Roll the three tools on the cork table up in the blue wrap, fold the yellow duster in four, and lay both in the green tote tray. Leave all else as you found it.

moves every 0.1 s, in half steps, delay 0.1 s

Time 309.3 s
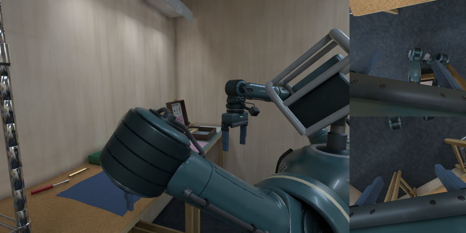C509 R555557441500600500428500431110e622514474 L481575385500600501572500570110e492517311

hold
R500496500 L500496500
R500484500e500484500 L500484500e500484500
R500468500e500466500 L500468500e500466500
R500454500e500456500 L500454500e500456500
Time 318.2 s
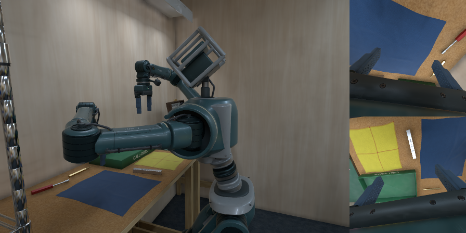C509 R461531511500600500472500404110e502487573 L411573458492598516406488530110e441533380

B516488507
B508494503
hold
hold
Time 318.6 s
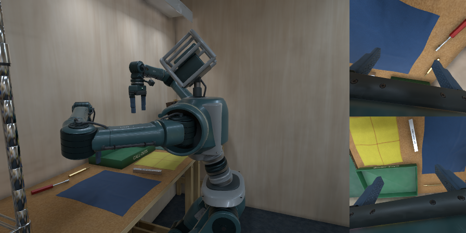C509 R454531516501600500475500403110e494487579 L405574463492598516405488528110e437533385

hold
hold
R494526527500526500492 L531510525499472496490
R491552551498554500484 L563520548497444493481
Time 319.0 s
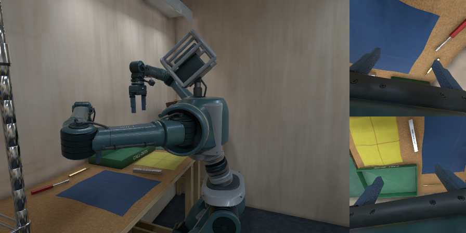C509 R454531516500600500475500403110e494487579 L405573462492598516405488528110e437533385

R488566565496564499500 L579526560497432493500
R488564565498564500487e528524541 L577524559497432493480
R489564563500564500500e529520535 L578524558498432491500
R489562563498564500492e527524534 L578524558498432491488
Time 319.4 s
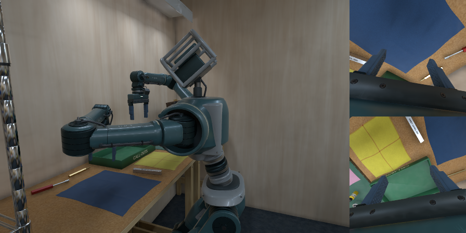C509 R452543528501600499436499423085e499492588 L420578474491599510402492484083e433533394

R489562563498564500500e523528534 L578524558498430491500
R489562563498564500491e522528529 L578524558498430491489
R489564561498564500500e521528527 L578524558498430491500
R489564563498564498492e519528525 L577524559498432491489
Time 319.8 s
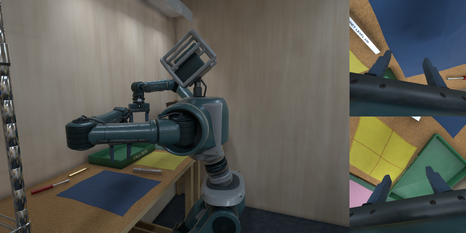C509 R450555540500600497410499456073e504498595 L435583485492600505418497443067e428534410

R489562563500564498500 L578526558498432491500
R487562563500564500492 L574530555500434492495
R489562563500564500500 L561540542499448494500
R489560561498560500500e515544524 L543550528499466496500
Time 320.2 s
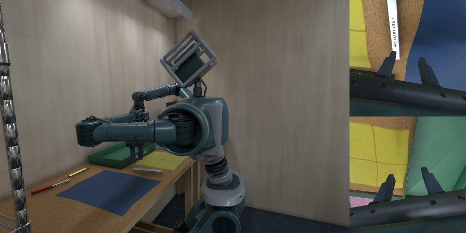C509 R447570555500600496400500509052e508504600 L454589499498600500461499408048e427538429

R493544543498544500497e510538519 L522544513500484498500
R495526525500526500500 L509530504
R498510510502512500500 L502514498
hold
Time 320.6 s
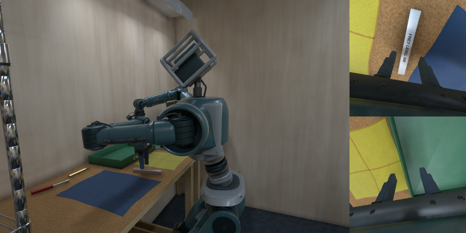C509 R445580565499600495409501541050e510511604 L460598503500600500476500403048e428543435

hold
hold
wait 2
R498498498 L498498500
hold
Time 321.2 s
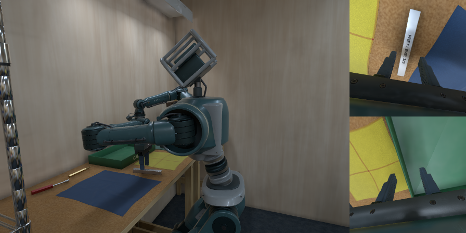C509 R445580565499600496410500543050e511511604 L460599502500600500475500403048e428543434

L498500498
hold
hold
L513512505500498500489
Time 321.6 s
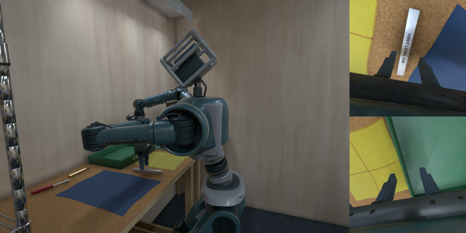C509 R445580565499600496410500543050e510511604 L459599502500600500475500403048e428543434

L525524507
L522526505500498500500
L510524502
L504524501
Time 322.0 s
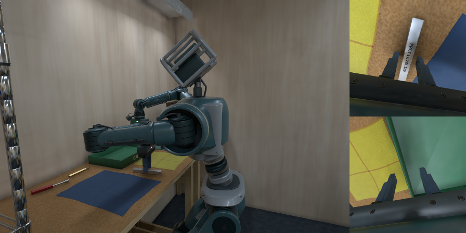C509 R445580565499600496410500543050e510511604 L463603503499600500477500403037e429545436

L502524500
L500514500
hold
L500502500500500500486
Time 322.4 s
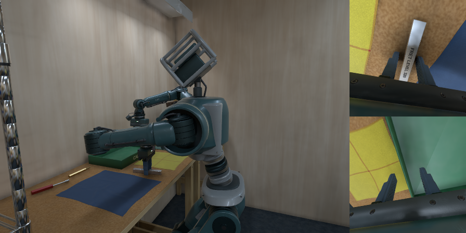C509 R445580565499600496410500543050e510511604 L463607503500600500477500403036e429548437

hold
hold
hold
L500502500500500500486
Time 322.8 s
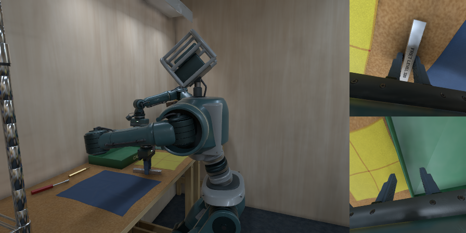C509 R445580565499600496410500543050e510511604 L463607503500600500477500403023e429548437

hold
hold
hold
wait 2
L497474497
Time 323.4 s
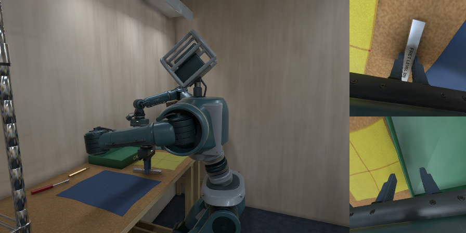C509 R445580565499600496410500543050e510511604 L463607503500600500477500403018e429548437

L491446492500502500500
L483444486500514500500
L474458478500530500500
L464476468500548500500
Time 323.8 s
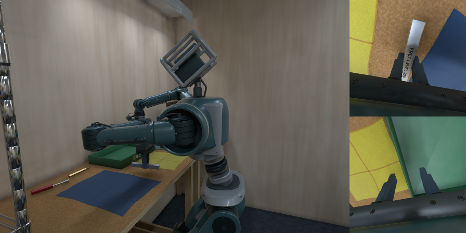C509 R445580565499600496410500543050e510511604 L461598501500600500470500405018e428543434

L457490462500560500500
L452496457500564500500
L450498457500566500500
L452500457498566500500
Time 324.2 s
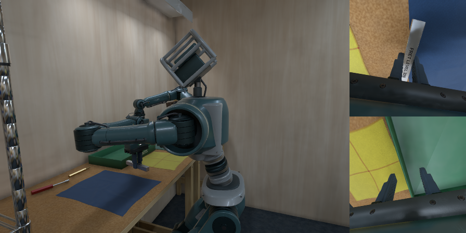C509 R445580565499600496410500543050e510511604 L451595492500600500432500427018e427540423

L452500457498566500500
L450498457500566500500e507490446
R499500496 L450498457500566500500e508488442
R490500478 L452500457500566500500e510494451
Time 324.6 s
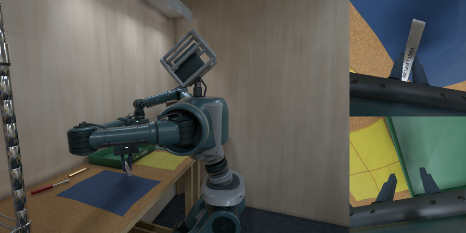C509 R445580565499600496410500543050e510511604 L441595483500600500406500467018e428539411

R482500459 L452500457500566500500e512498453
R478498448 L450500457500566500500e512494452
R478500448e462488478 L452502459500564500500e513496458
R478498450e460484475 L458508465500558500500e511500466
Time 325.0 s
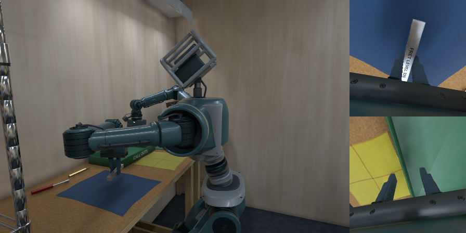C509 R441580556499600496410501543050e504509600 L430595474500600500401500515018e431538400

R478498450e460486475 L467518471500548500500
R480502451e461492473 L481540482500528500500
R478500450e463490472 L491550492
R478500450 L498544498
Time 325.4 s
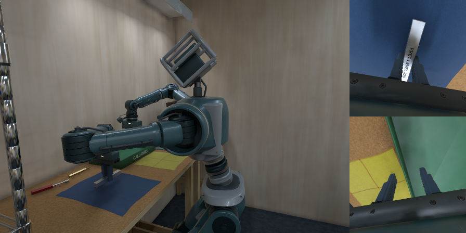C509 R437580547499600496410501543050e495507595 L424600469500600500409500542018e433539394

R479500453500500502500 L500528500
R488498471 L500514500
hold
R500500500
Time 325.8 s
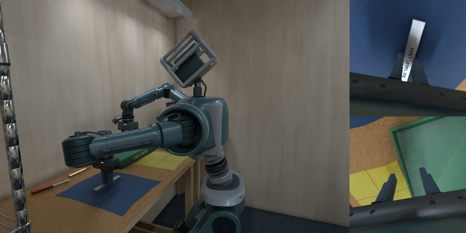C509 R433580538498600496410500543050e488505589 L424606468500600500409500542018e433542394

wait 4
R500502502
hold
R500500502
hold
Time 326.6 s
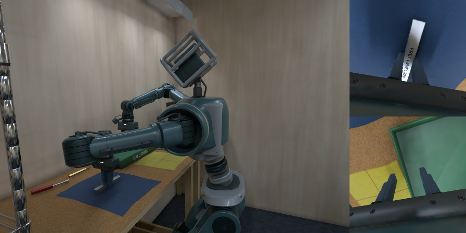C509 R433580538498600496410500543050e488506589 L424606468500600500409500542018e433542394

hold
L500502500500502500510
L500502500500502500508
hold
hold
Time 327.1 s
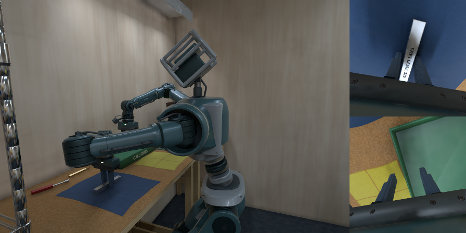C509 R433580538498600496410500543050e489506589 L424606468500600500410500543026e433542394

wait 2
L500480500500500500503
L500442500
L478424499500502500507
L441438498500506500500
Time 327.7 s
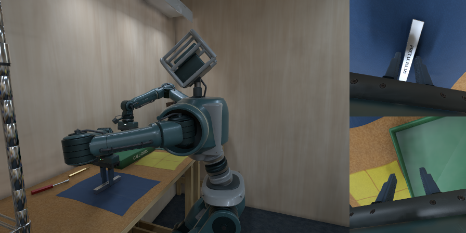C509 R433580538498600496410500543050e489506589 L424601468500600500410500543029e433540394

L407462496500510502504
L382482495500514502500
L368492494502518502503
L364496493501518504500
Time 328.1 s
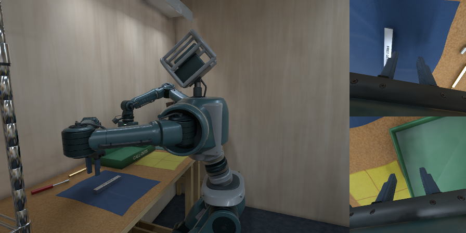C509 R433580538498600496410500543050e489506589 L406591468499600500413500549039e432536397

L369498492499516504504
L373496493499516504500
L385504494501514504500
L409526495501512504500
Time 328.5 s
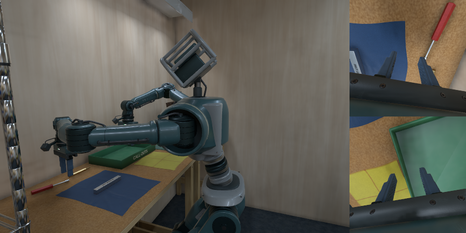C509 R433580538498600496410500543050e489506589 L378590466498600500420499560046e428536409

L438542495499508504500
L468538495
L488526497
hold
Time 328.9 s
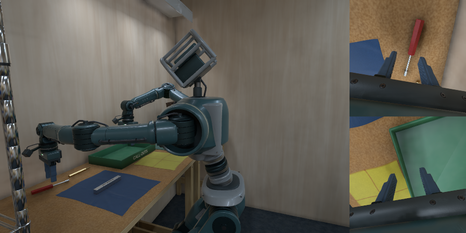C509 R433580538498600496410500543050e489506589 L364597465497600501424497564046e427539421

L500504500
hold
hold
L483514492501502506489
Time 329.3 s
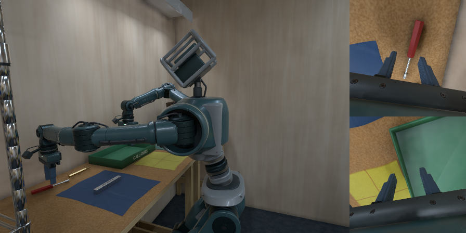C509 R433580538498600496410500543050e489506589 L364598465496600501424497564046e427540421

L470526487502502511500
L476530489
L489524496502500502500
L496524499
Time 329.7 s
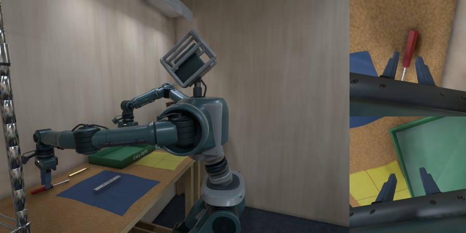C509 R433580538498600496410500543050e489506589 L359603463492600502424493565035e427542422

L498524500
hold
L500506500
hold
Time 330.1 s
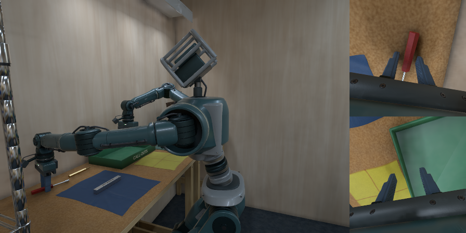C509 R433580538498600496410500543050e489506589 L359606463492600502424492565035e427544423

L500508500500500500486
hold
hold
hold
L495506503502500502486
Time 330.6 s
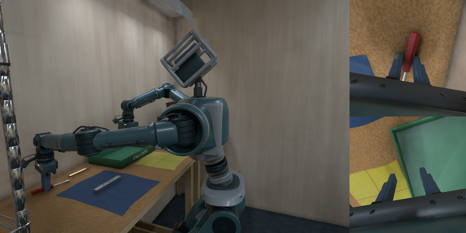C509 R433580538498600496410500543050e489506589 L360606462492600501424493565022e427544423

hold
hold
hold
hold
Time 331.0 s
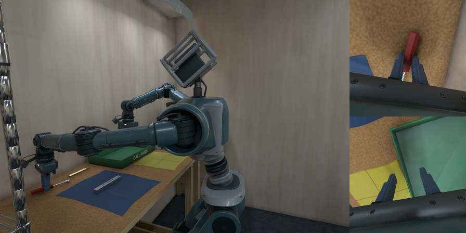C509 R433580538498600496410500543050e489506589 L359606462492600502424493565017e427544423

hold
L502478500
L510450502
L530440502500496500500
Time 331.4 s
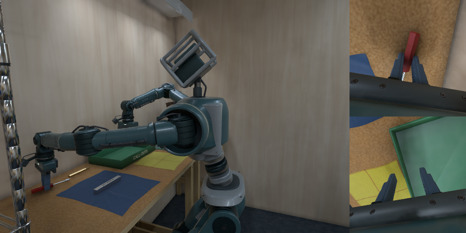C509 R433580538498600496410500543050e489506589 L359603463491600502424492565017e427543422

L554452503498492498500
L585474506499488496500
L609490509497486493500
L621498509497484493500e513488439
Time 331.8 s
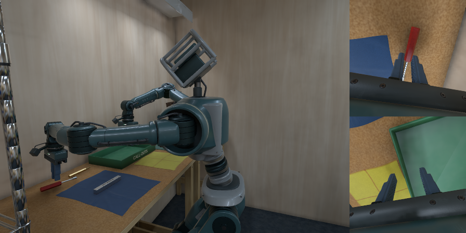C509 R433580538498600496410500543050e489506589 L373595464492600501420493560012e428538410

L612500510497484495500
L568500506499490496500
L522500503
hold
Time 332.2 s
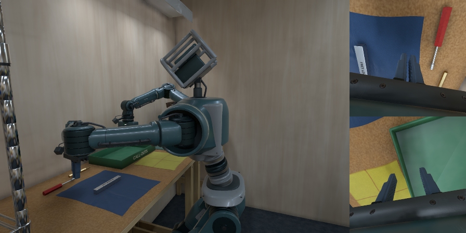C509 R433580538498600496410500543050e489506589 L392594465495600499415496553006e430536400

hold
hold
L475504501500494498513
L449508499500490498526
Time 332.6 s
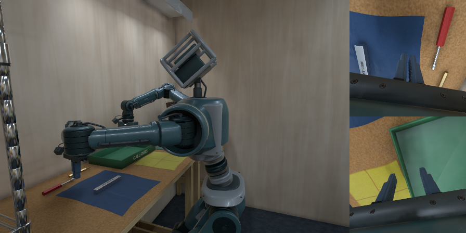C509 R433580538498600496410500543050e489506589 L391595465495600499415497552006e430536400

L438510501501488496500
L438510501503488497525
L438510501503486497500
L443510500500488498510
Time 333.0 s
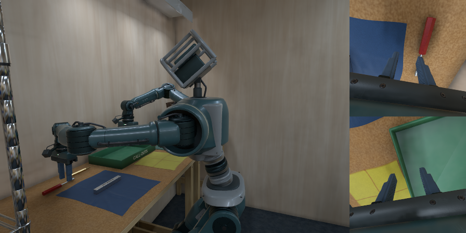C509 R433580538498600496410500543050e489506589 L380596466498600500411499545037e429538408

L457506501500492498500
L475502501500494500500
L490500500
hold
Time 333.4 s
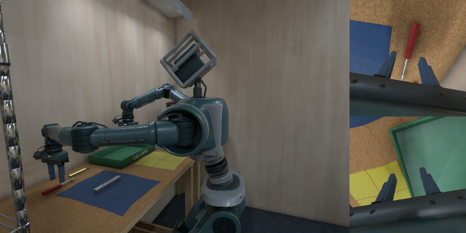C509 R433580538498600496410500543050e489506589 L370598466500600500408500538047e427539417

hold
hold
L496514491500502500488
L492528482
L494530482500502500500
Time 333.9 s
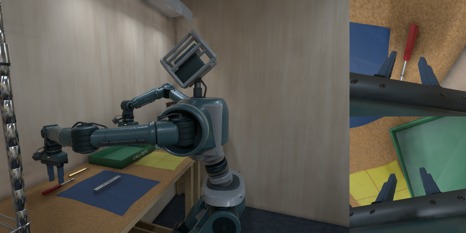C509 R433580538498600496410500543050e489506589 L370600464500600500408500539043e427540417

L498524491
L498522498
L500522500
L500516500
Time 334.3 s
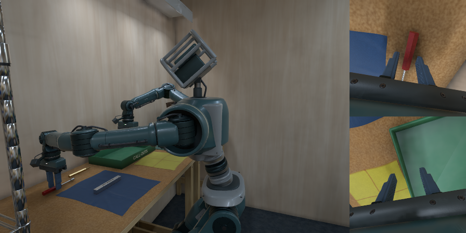C509 R433580538498600496410500543050e489506589 L369605463500600500408500540035e428542416

hold
hold
L500500500500500500486
hold
hold
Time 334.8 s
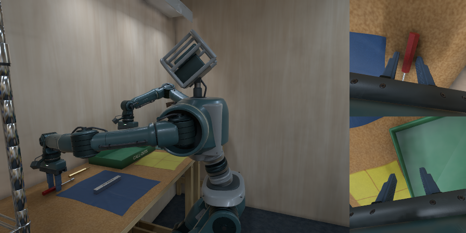C509 R433580538498600496410500543050e489506589 L369606463500600500408500540031e428543416

hold
L500500500500500500487
hold
hold
